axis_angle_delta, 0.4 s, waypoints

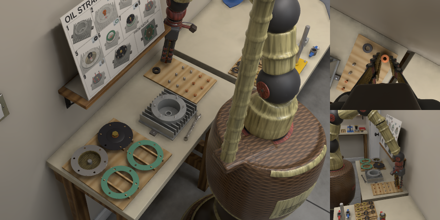R 590 70 48, 6 10 -99, 84 -54 0, 26. Camera -601 755 1329, 56 -32 -77, -47 -88 3

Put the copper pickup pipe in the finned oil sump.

position: 0.0 0.0 0.0; rotation: 0.40 -0.03 -0.92 0.4; gripper: 1.9
